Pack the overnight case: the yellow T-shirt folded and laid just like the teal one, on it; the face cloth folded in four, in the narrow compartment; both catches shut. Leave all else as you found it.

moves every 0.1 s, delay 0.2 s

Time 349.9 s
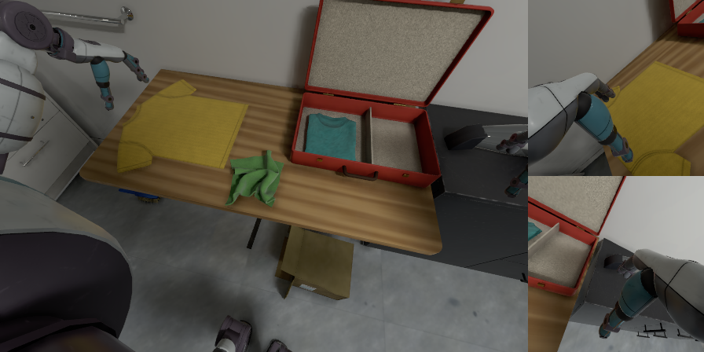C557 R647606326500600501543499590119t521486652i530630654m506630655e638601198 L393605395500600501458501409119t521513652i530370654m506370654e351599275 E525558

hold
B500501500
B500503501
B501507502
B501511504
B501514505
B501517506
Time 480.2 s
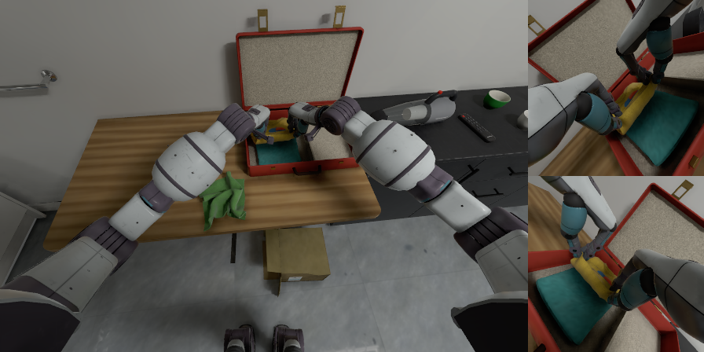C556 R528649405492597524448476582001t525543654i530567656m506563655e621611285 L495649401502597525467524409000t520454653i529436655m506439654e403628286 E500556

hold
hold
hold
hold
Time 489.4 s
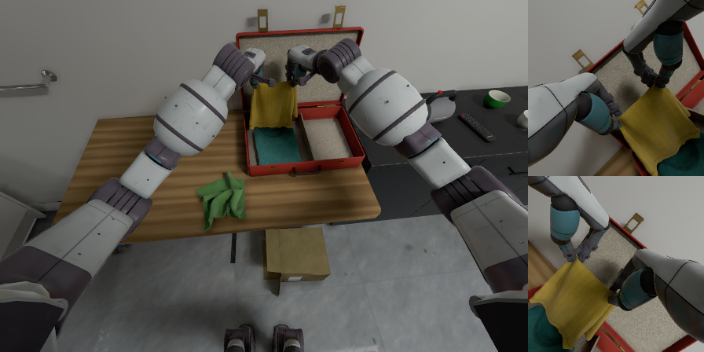C556 R524614435489591539459460582001t524544654i530567656m506563655e609602305 L492614431502591540479540411000t520454653i529436655m506439654e412616306 E500556

hold
hold
hold
hold
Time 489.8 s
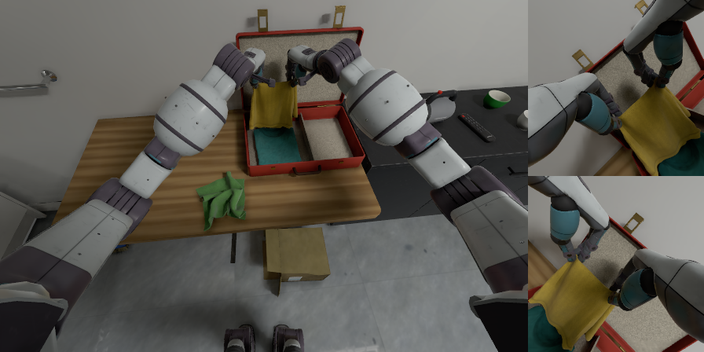C556 R524614435489591539459460582001t524544654i530567656m506563655e609602305 L492614431502591540479540411000t520454653i529436655m506439654e412616306 E500556

hold
hold
hold
hold
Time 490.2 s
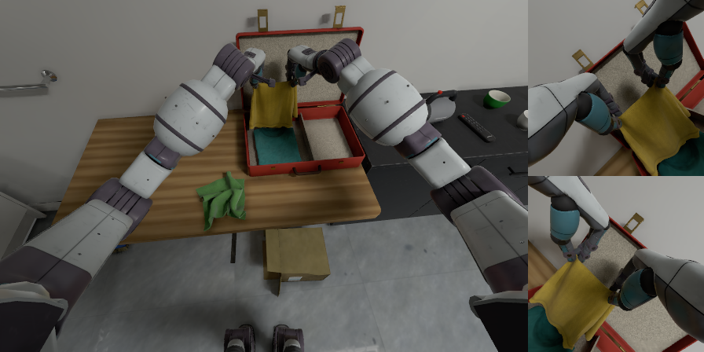C556 R524614435489591539459460582001t524544654i530567656m506563655e609602305 L492614431502591540479540411000t520454653i529436655m506439654e412616306 E500556

R499501505 L499500505501500500500
R499501509501500500500 L498501509
R498502512 L498502512501500500500
R499504512502500500500 L498504512502500500500
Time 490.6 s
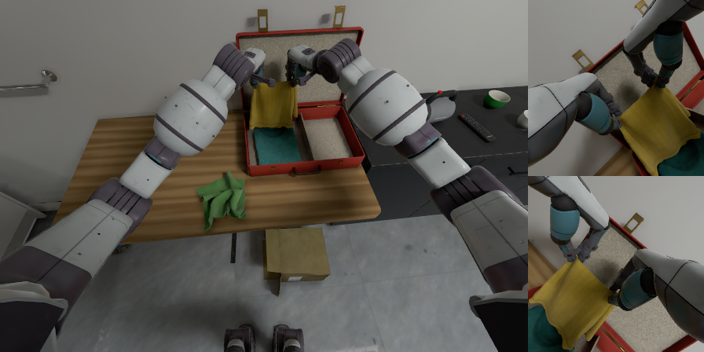C555 R524614436489591539459460582001t524544654i530567656m506563655e609602305 L491614432502591541479540411000t520454653i529436655m506439654e412616306 E500556

R499505511502500500500 L498505511
R499507510502500500500 L498506510502500500500
R499508509502500500500 L499507509502500500500
R499512508502500500500 L499511508502500500500
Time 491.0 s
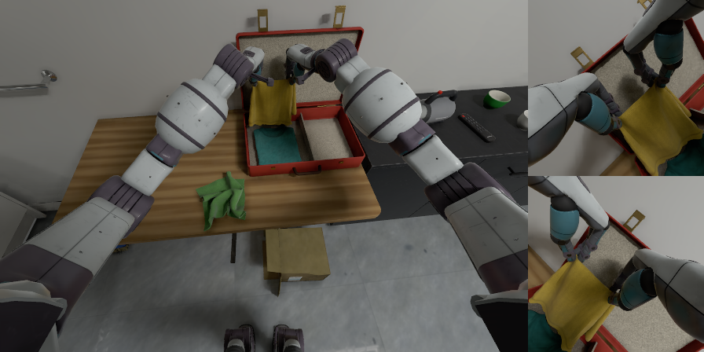C556 R524615440489591541459458581001t524544654i530567656m506563655e606602307 L490616437502591542479542412000t520454653i529436655m506439654e413615307 E500556

R500514505 L500514505e499503498
R500514501501500500500 L500515501501500501500
R501513494 L500513494501501501500
R501511487501499500500 L501511487
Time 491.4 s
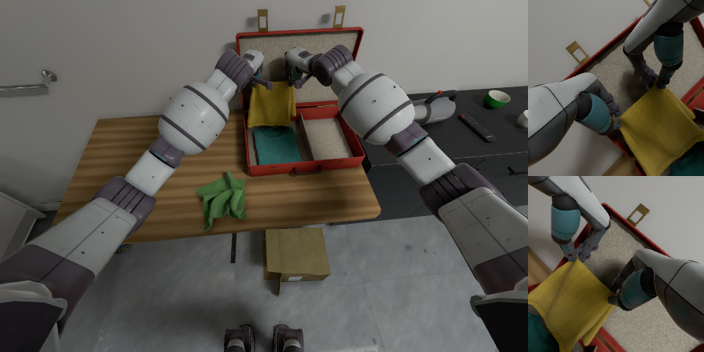C556 R523620444488590543459456580001t524544654i530567656m506563655e604603307 L490620440502590544479544413000t520454653i529436655m506439654e414616307 E500556

R503510483501499499500 L501510483
R503511482500499499500 L502511482500501500500
R502511483 L502512482
R502512483499499500500 L502512484499501501500
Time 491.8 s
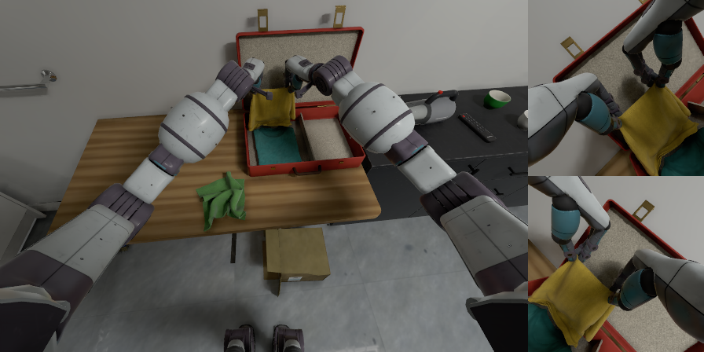C556 R524624439488589544458456579001t525544654i530567656m506563655e606607303 L491625436502589545478544413000t520454653i529436655m506439654e412619303 E500556

R502512484 L502512484
R503511484 L502511484
R503512483499499499500 L502511482499501500500
R502512482e510502489 L502512483
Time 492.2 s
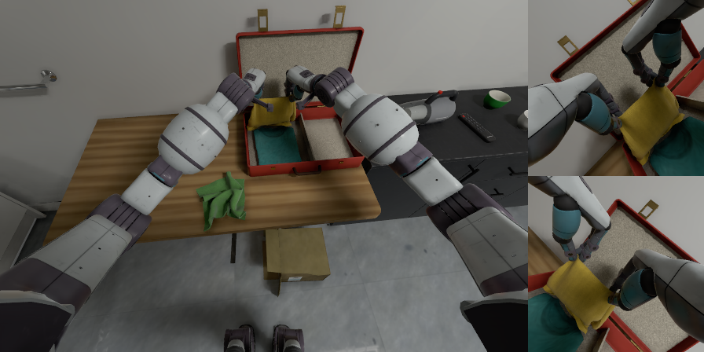C556 R524629432488589543457456579001t525544654i530567656m506563655e609610297 L492629429502589545476544413000t520454653i529436655m506439654e411623298 E500556

R502512483 L502511483499500500500
R503511484499499500500 L502513483498500500500e495505491
R503512484498499500500 L503511484498501501500
R503511484498499499500 L503511484498501501500
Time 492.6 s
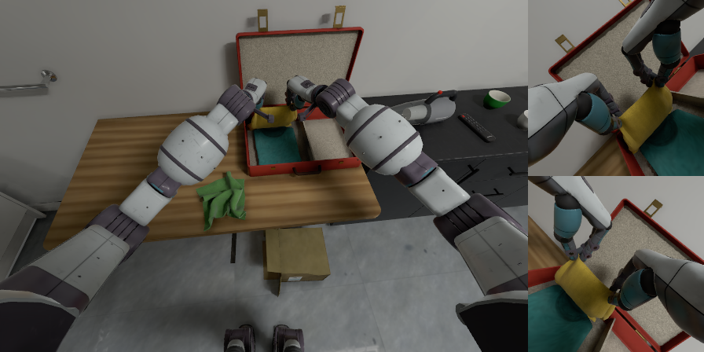C555 R525634425489590543456457579001t525544654i530567656m506563655e613612292 L493634422502590544476543413000t520454653i529436655m506439654e409626293 E500556

R503512485 L503512484
R503512485498500500500 L502512485498501500500
R502511485498500500500 L502512486
R502511486498499499500 L501511486
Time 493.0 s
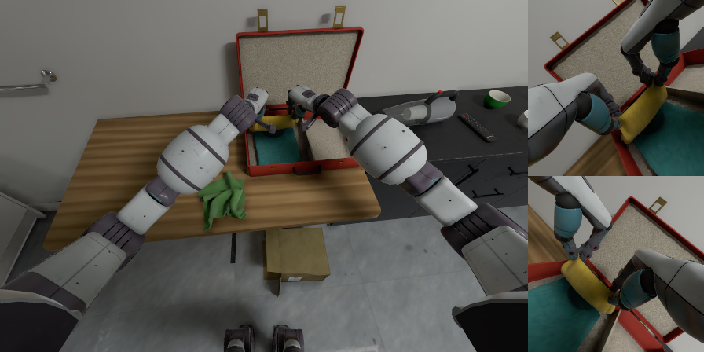C556 R527639419489591540455459579001t525544654i530567656m506563655e616613287 L494639415502591542475541412000t520454653i529436655m506439654e407628289 E500556

R502513486 L502512486498500500500
R502511488499500499500 L502511487498500501500
R502511488498500499500 L502511488498500501500
R502511489 L501511489
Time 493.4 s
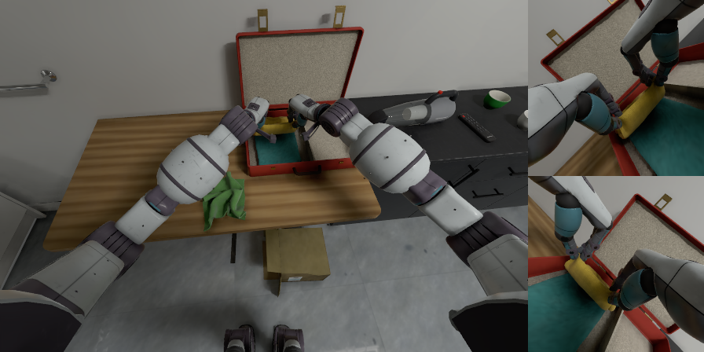C556 R527644412489592538454461580001t525544654i530567656m506563655e618615283 L495644409502592540474539412000t520454653i529436655m506439654e406631284 E500556

R502510490 L501510490498501500500
R501510490499499499500 L502510490
R501510491 L501509491
R501508492498500499500 L501509492499500501500
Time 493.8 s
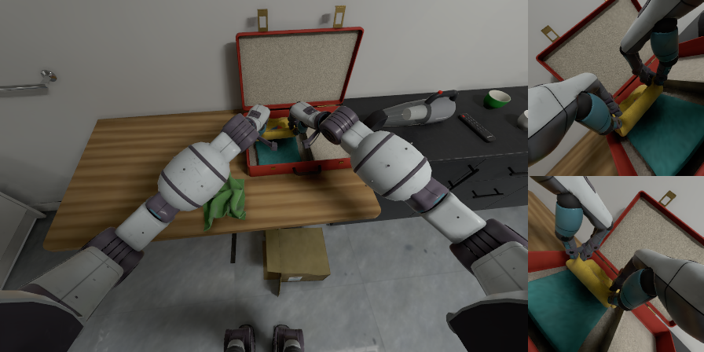C556 R528648408490592537454463581001t525544654i530567656m506563655e619616279 L495649404502593538473537411000t520454653i529436655m506439654e406633281 E500556

R501509492 L501509493
R501506494 L501507494
R501505496 L500505496499500500500
hold
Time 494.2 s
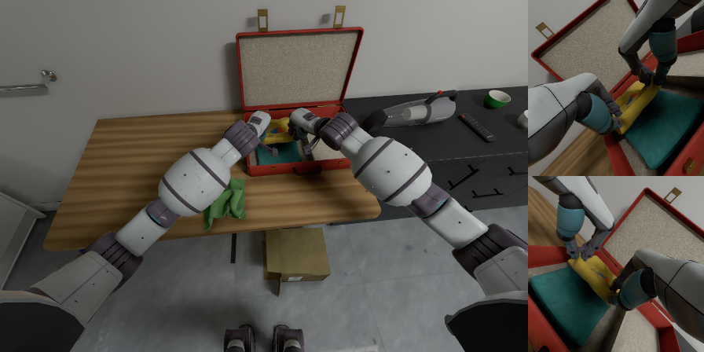C556 R528652404491593535453465581001t525544654i530567656m506563655e620617277 L496652401501593537473535411000t520454653i529436655m506439654e406634279 E500556

R501500500
hold
L500501499
R500502498499499500500 L500502497499501500500
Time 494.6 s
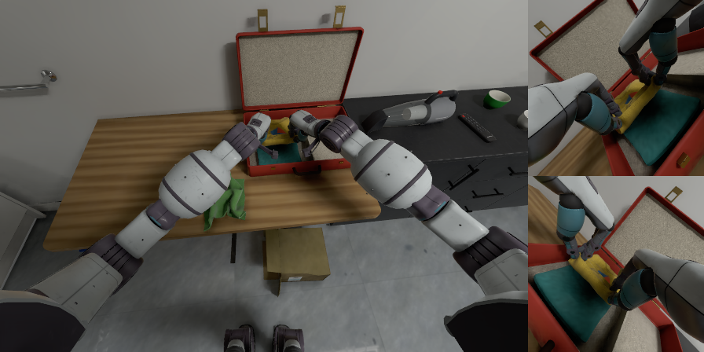C556 R529653403491593535453465581001t525544654i530567656m506563655e621617276 L496653400501593536473535410000t520454653i529436655m506439654e406634278 E500556

R501504496498499499500 L501504495
R501507494498499499500 L500506494498501500500e496498499
R501508492498499499500 L501508492497501500500e495499499
R501509491497499499500 L500508492497501500500
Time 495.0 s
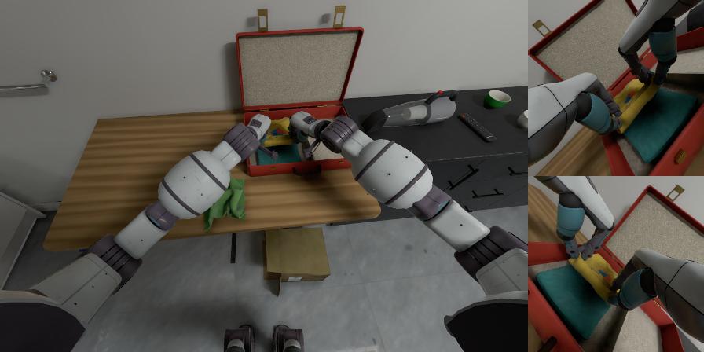C556 R529654402491594534452466581001t525544654i530567656m506563655e621617276 L496654399501594535472534410000t520454653i529436655m506439654e405635278 E500556

R501510491497499499500 L501510491497501501500
R501508492497498500500 L500508492497501501500
R501508491496498499500 L501508492496502500500
R501508492496499499500 L501509492495502500500
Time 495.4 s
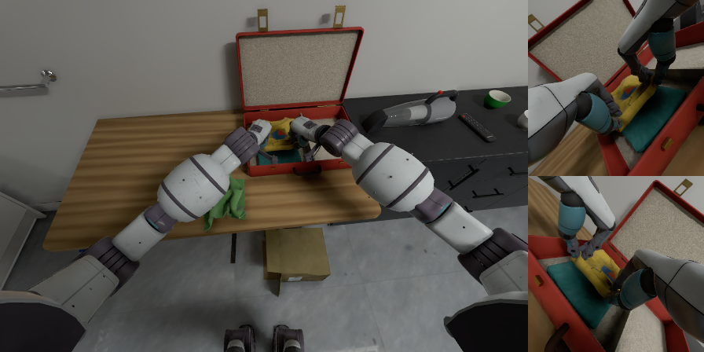C556 R529658399492595530451470582000t525544654i530567656m506563655e622617275 L496658395501595531471530409000t520454653i529436655m506439654e404635276 E500556

R501508492495499498500 L501508492495501500500
R501508493495499498500 L501508493495500500500
R501507494495499499500 L501507494495501501500
R501507494496500499500 L501506495496501501500
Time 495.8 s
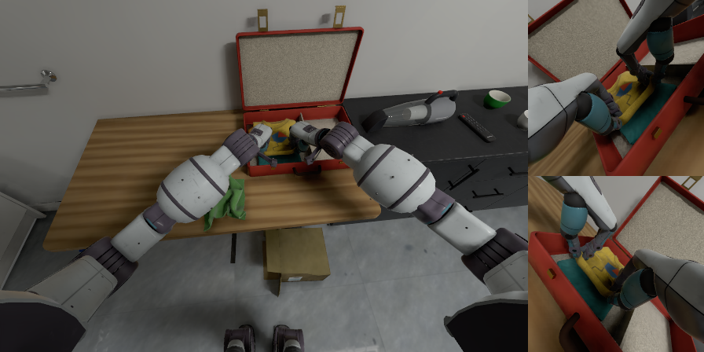C556 R530661395493597525449475582000t525544654i530567656m506563655e624615275 L497661391502597526469525408000t520454653i529436655m506439654e403634276 E500556

R501505496497500499500 L500505496497500500500
R501505497 L500504497498500500500
Ri499485494
hold
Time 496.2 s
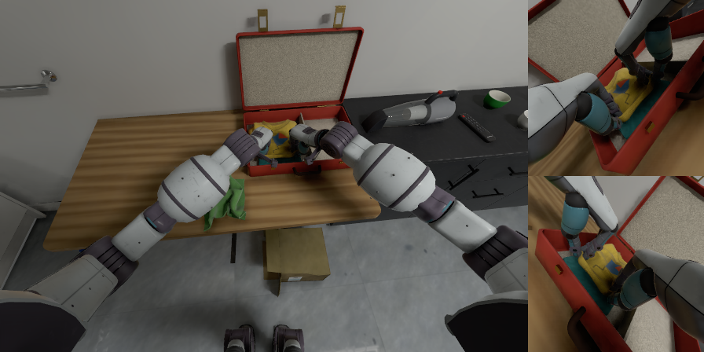C555 R530663393494598520448480583001t525544654i530567656m506563655e624615276 L497664389501598521468520407000t520454654i529436655m506439654e404634277 E500556

R501503499499500499500 L500503500499500500500
R501503500
hold
L499502500
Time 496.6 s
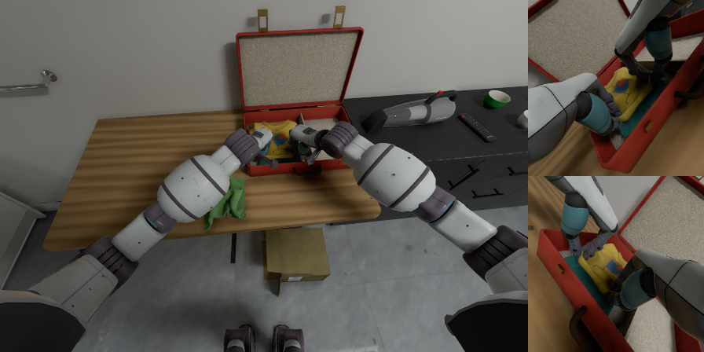C555 R530663393494598520448480583001t524544654i529567656m506563654e624615276 L497664389501598520468519407000t520454654i529436655m506439654e404634277 E500556

R501501500 L499500500
R501499499 L500498499
R501497499 L500497499
R501496499 L500496499
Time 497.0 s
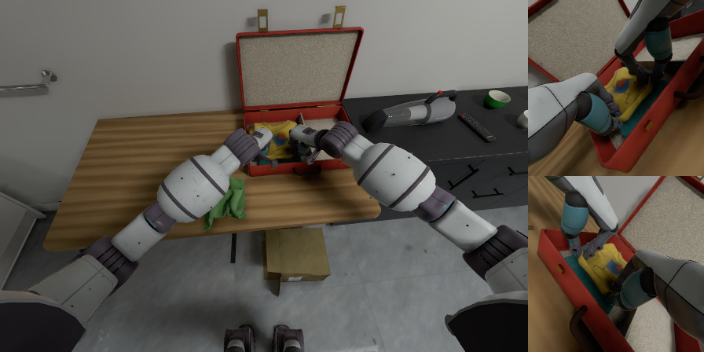C555 R530663392495598519448481583000t524544654i529567656m506563654e624614276 L497663389501598520468519407000t520454654i529436655m506439654e403634277 E500556

L500496499
hold
R500500500
R500500500
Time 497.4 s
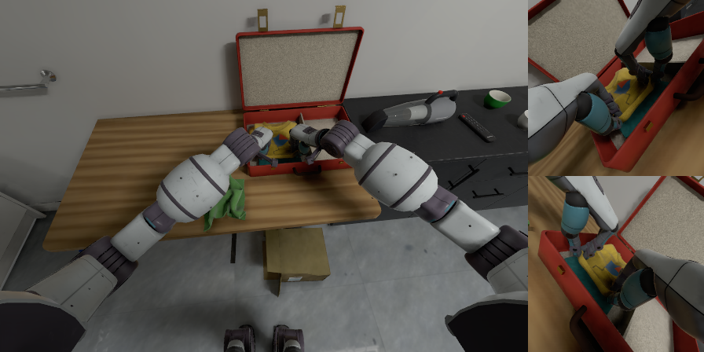C556 R530662392495598519448481583000t524544654i529567656m506563654e625614276 L497662388501598520468519407000t520454653i529436655m506439654e403634277 E500556

hold
hold
hold
Rt499519493i500487495m500496497 Lt503483494i500513495m500503498
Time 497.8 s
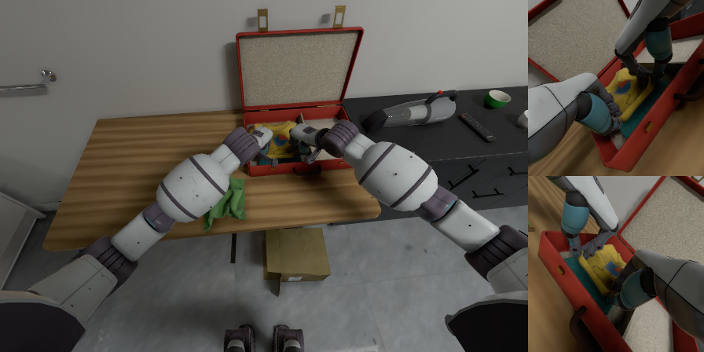C556 R530662392495598519448481583000t524544654i529567656m506563654e625614276 L497662388501598520468519407000t520454653i529436655m506439654e403634277 E500556

Rt498510496i500496498m500503499 Lt502492497i500503498m500496499
Rt497499498i500509500m500512500 Lt501503499i501487501m500487500
Rt497494499i500514500m500514500 Lt501508500i500485501m500486501
Rt497492500i500511499m500513501 Lt501510500i500486499m500485501
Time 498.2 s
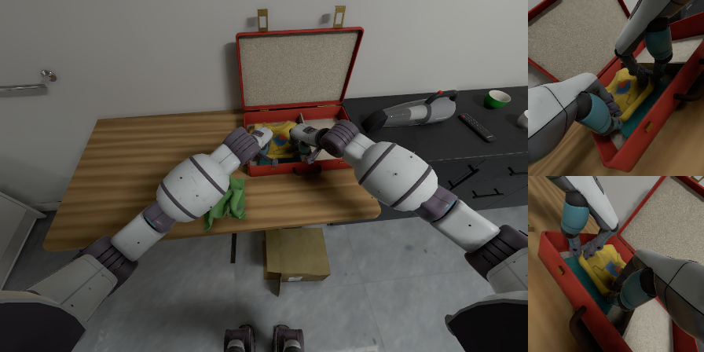C556 R530662392495598519448481583001t524544654i530567656m505564654e625614276 L497662388501598520468519407000t520454653i530435655m506438654e403634277 E500556

L500500500t500507501i500494499m500493501
Rt500498500i500500499m500502500 Li500499499
Li500501500
R500500500 Lt500499500
